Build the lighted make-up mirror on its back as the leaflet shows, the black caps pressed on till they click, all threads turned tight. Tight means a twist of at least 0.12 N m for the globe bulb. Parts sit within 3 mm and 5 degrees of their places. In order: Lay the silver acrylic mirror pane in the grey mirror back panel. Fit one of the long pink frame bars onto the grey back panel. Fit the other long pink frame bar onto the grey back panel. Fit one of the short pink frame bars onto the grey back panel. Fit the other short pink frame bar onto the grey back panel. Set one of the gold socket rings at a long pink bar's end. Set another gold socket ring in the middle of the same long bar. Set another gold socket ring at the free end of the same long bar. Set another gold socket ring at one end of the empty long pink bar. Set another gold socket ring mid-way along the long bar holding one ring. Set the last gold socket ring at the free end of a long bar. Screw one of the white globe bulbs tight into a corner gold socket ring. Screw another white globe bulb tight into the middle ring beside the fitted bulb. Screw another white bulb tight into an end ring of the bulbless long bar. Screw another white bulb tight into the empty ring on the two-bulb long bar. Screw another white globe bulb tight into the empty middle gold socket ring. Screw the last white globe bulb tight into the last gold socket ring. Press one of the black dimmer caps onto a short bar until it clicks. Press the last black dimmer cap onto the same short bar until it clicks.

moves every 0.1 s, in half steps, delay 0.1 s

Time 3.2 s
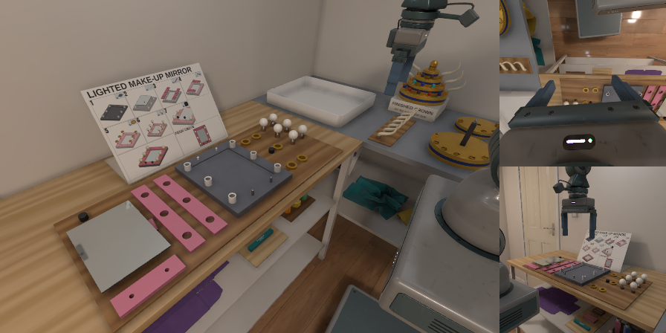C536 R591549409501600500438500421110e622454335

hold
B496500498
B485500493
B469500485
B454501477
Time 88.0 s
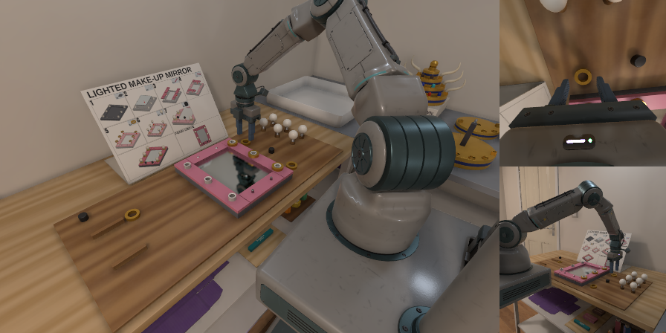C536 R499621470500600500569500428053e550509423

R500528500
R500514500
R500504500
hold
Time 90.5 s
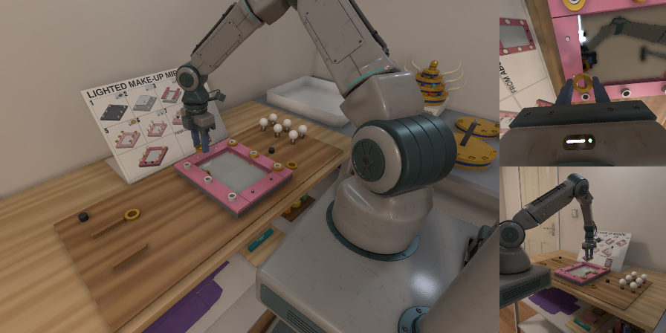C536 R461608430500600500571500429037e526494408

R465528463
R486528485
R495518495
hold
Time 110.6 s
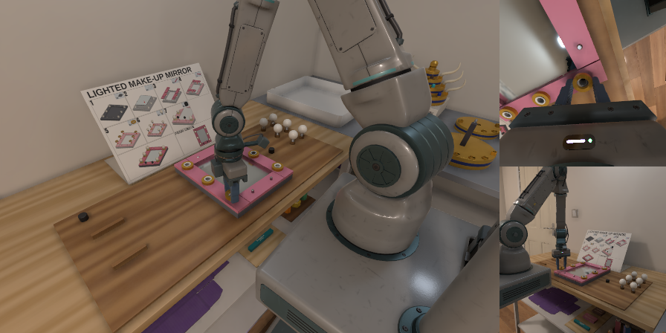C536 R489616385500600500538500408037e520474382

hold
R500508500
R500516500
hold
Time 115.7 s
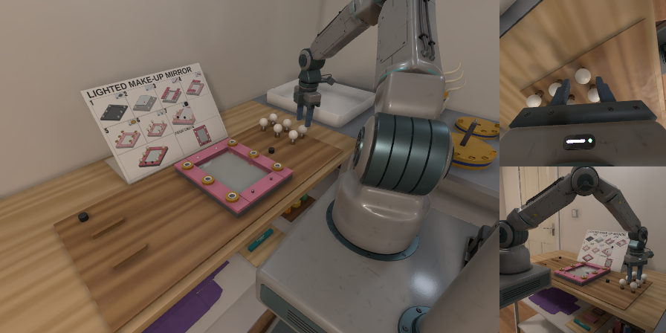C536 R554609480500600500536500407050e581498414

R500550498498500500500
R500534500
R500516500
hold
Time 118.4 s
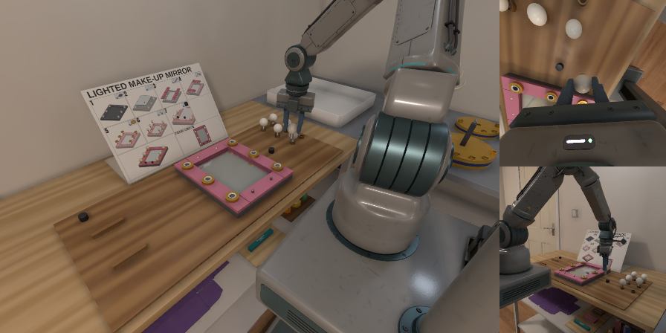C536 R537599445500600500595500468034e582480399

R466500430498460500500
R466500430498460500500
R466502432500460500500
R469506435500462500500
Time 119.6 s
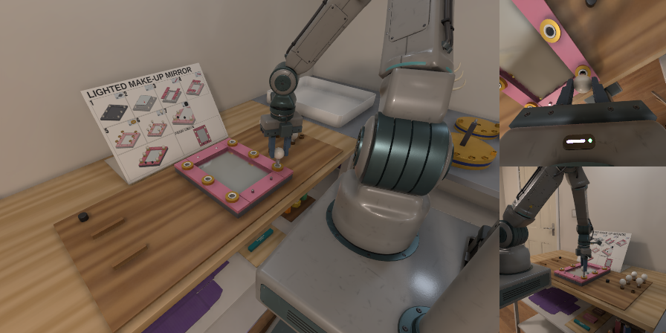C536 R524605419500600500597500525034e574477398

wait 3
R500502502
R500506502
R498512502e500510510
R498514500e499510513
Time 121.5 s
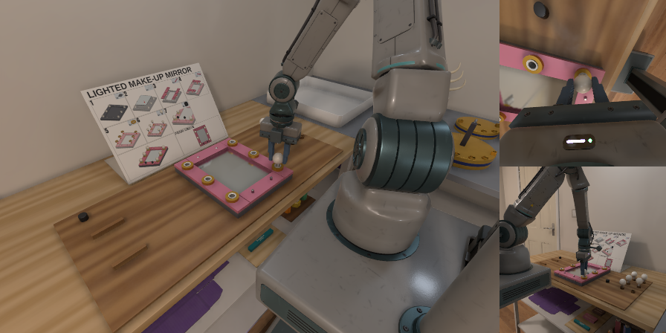C536 R524610419499600500582500442034e563476398

R500502502500614500500e460488484
R500502502500614498500
R500502502500614498500
R500502502500614500500
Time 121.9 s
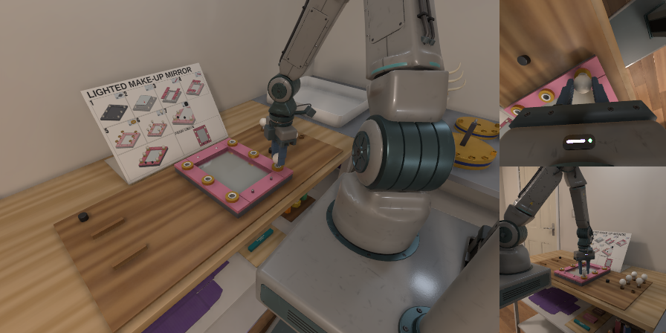C536 R524611419500600500516500401034e555473394

R500502500500614500500
R500502500500614500500
R500502500500614500500
R500500500500612500500
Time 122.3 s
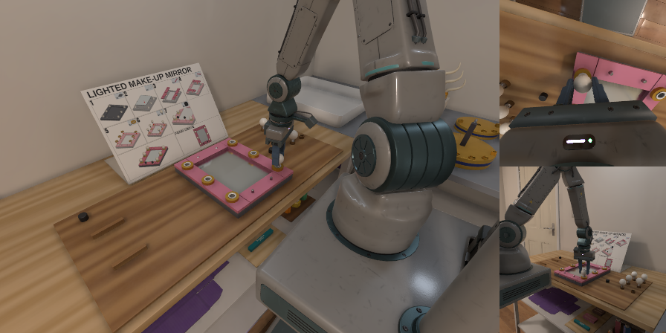C536 R524611419500600500440500420034e547471391

R500500500498612500500
R500502500498612500500
R500502500500612500500
R500502500500612500500
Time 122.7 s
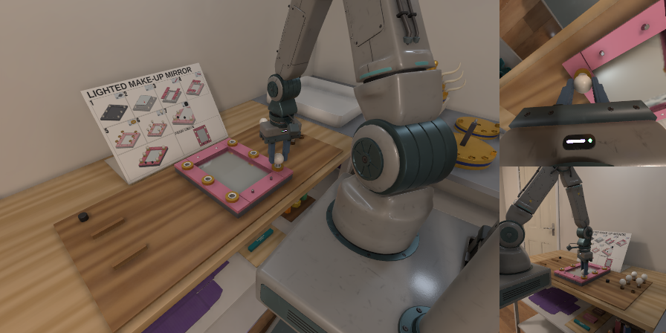C536 R524611419500600500401500486034e540471388

R500502500500614502500
R500502500500614502500e477502491
R498502500500612500500
R498500500498612500500
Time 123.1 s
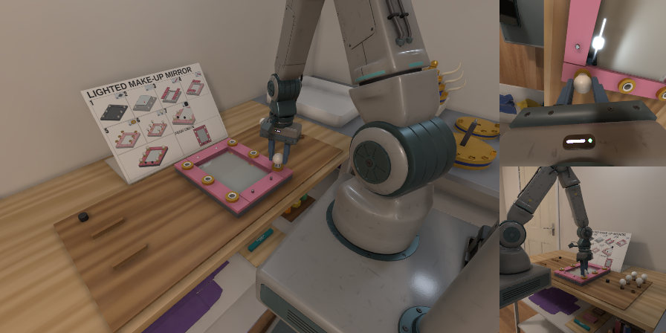C536 R524611419500600500415500553034e536471386

R498500500500612502500
R498502500500612502500
R498502500500612500500
R498502500500612500500
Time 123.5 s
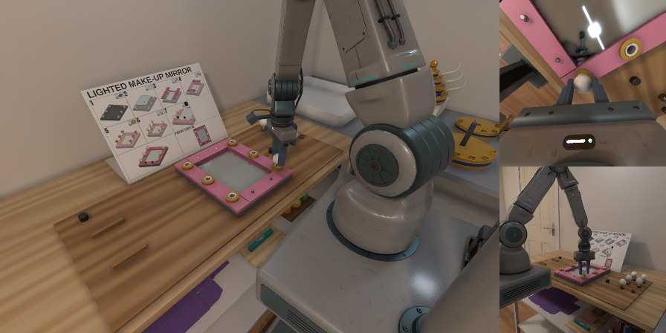C536 R524611419500600500488500599034e528472383

R498502500500612500500
R498502502500612502500
R498502502500612502500e471508488
R498502502500612500500
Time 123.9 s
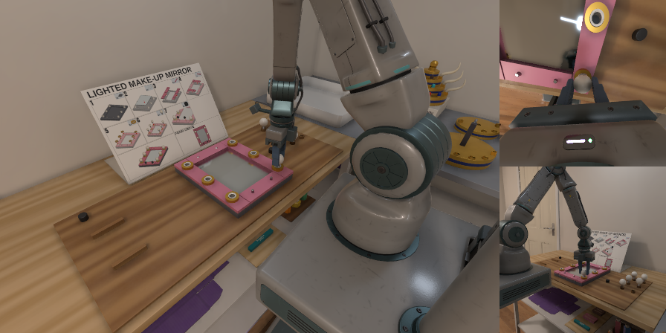C536 R524611419500600500562500578034e520473380

R498502502500612500500
R498502502500612500500
R498502502500614502500
R498502502500606500500
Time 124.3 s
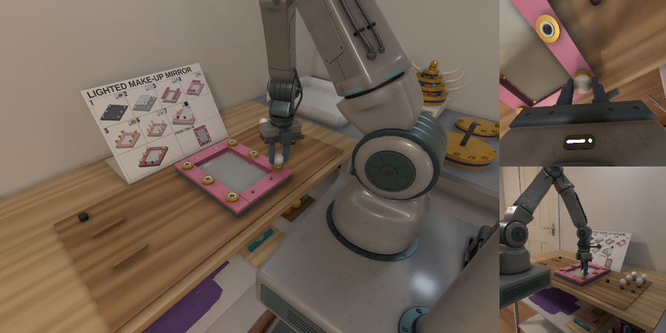C536 R524611419500600500599500511034e512476376

R498502502500568500500
R498502502500528500500
hold
hold
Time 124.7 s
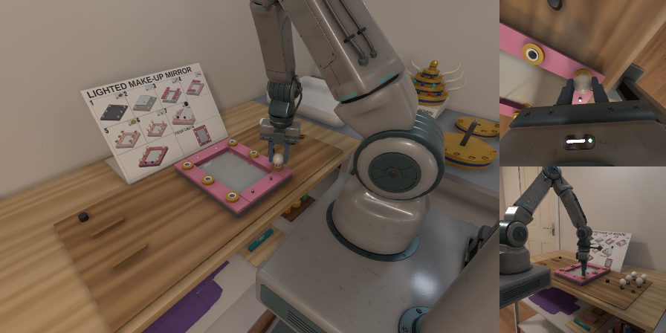C536 R524611419500600500598500479034e508478375

R498502502500494500518
R498502502500484500500
R500502500500446500500e528488514
R502500498500410500500
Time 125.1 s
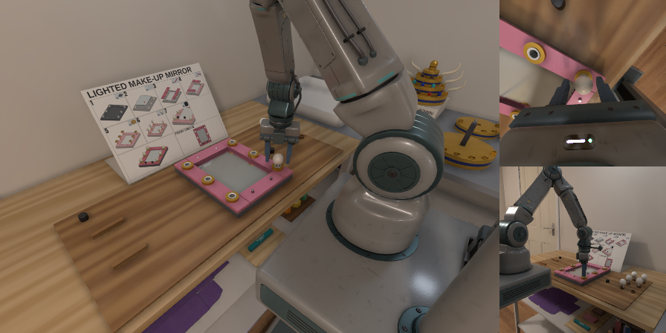C536 R524611419500600500599500487052e508478375

R502498500500388500500
R500500500500384500500
R500500500500384500500
R502500500500386500500
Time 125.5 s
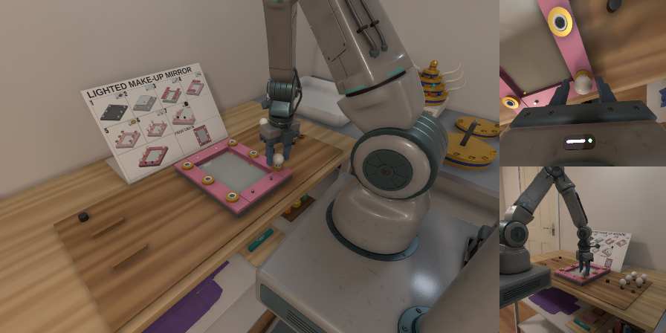C536 R524611419500600500580500559052e517475378

R500498500500386500500
R500498500500384500500
R500500500500384500500
R500500500500386500500
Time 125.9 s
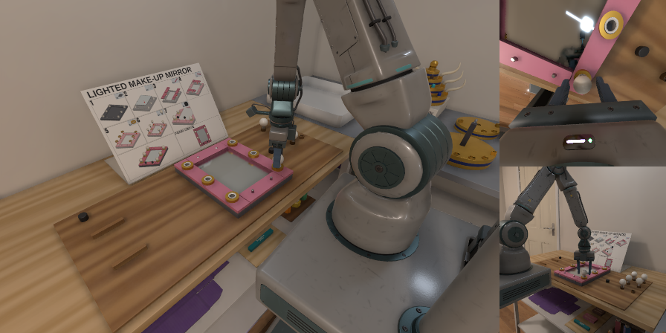C536 R524611419500600500512500599052e524472382

R500500500500386500500
R500500500500386500500
R500500500500386500500
R500500500500386500500e541498517
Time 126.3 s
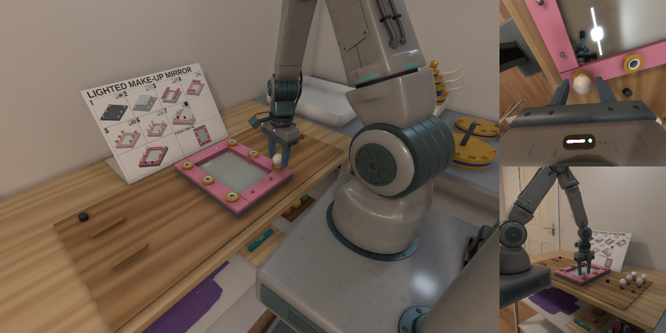C536 R524611419500600500429500571052e532471385

R500500500500384500500
R500500500500384500500
R500500500500386500500
R500500500500386500500
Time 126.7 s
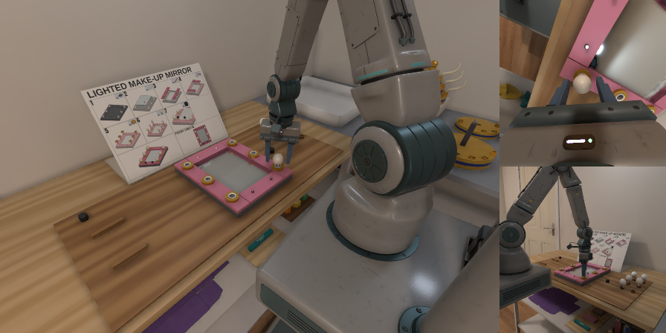C536 R524611419500600500400500497052e540471388

R502500500500386500500
R500500500500386500500
R500500498500386500500
R500500500502386500500
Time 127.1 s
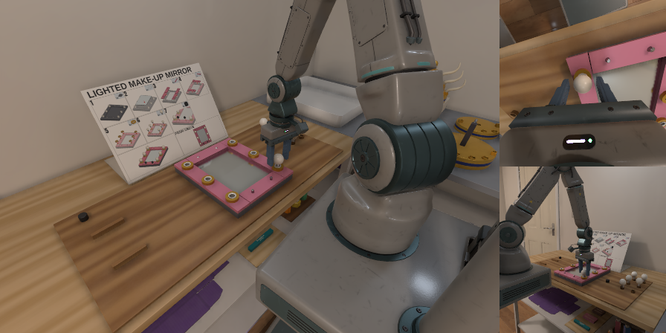C536 R524611419500600500426500433052e545472391

R502500500502386500500
R500500500500386500500
R500500500500384500500
R500500500500384500500
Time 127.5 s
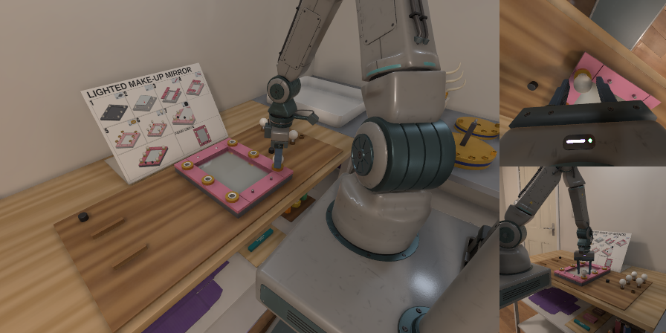C536 R524611419500600500507500400052e554473394

R500500498500386500500
R500500500500386500500e546514521
R500500500500386500500
R500500500502386500500
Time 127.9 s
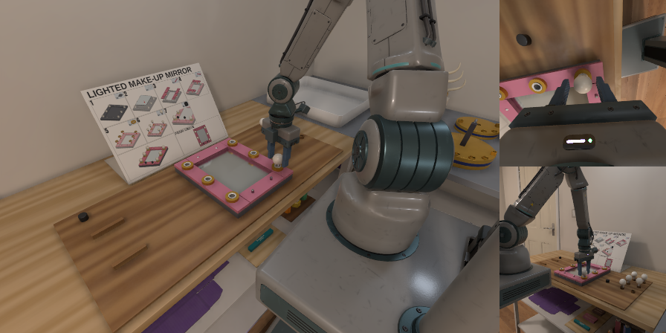C536 R524611419500600500577500437052e562476398

R500500498502386500500
R500500500500392500500
R500500500500430500500
R500500502500472500500
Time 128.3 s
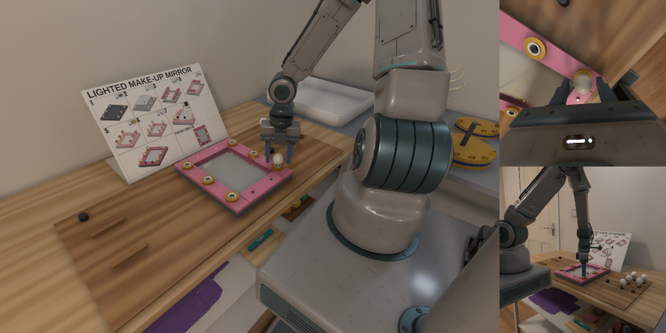C536 R524611419500600500600500498052e568479400

R500500498
R500500500500500500500
hold
R500500500500502500479
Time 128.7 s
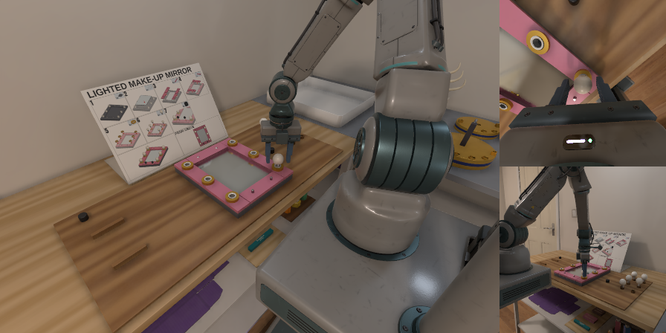C536 R524611419500600500600500503052e569479401

R500500498500506500500e506502501
R500500500500532500500e495498497
R500500500500572500500
R500500500500602500500
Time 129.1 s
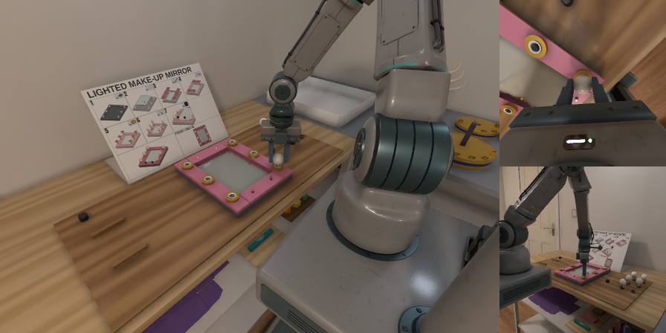C536 R524611419500600500598500480034e568478400

R500500500500614500496
R500500500500616500500
R500500500500616500500
R498500500500616500500
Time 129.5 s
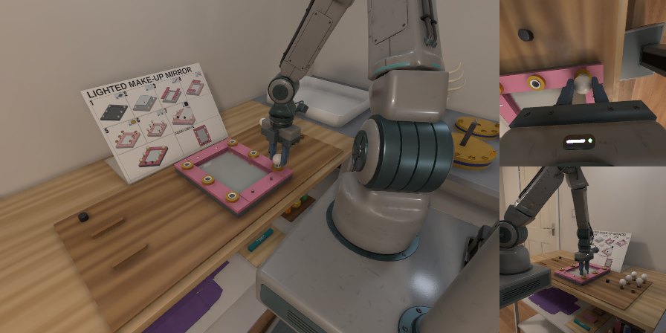C536 R524611419500600500562500421034e561476397

R498500500500614500500
R498500500500614500500
R498500500500614502500
R498500500500616502500
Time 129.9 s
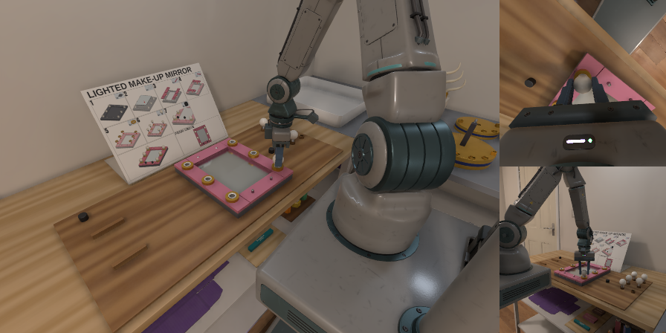C536 R524611419500600500476500403034e550473393

R498500500500616500500
R498500500500614500500
R498500502500614500500
R498500502500614502500
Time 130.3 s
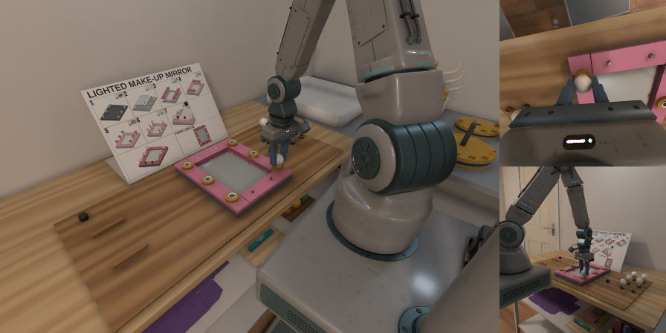C536 R524612419501600500413501451034e543472390

R498500502500616502500e477498491
R498500502500616502500
R498500502498614502500
R498500502500614502500
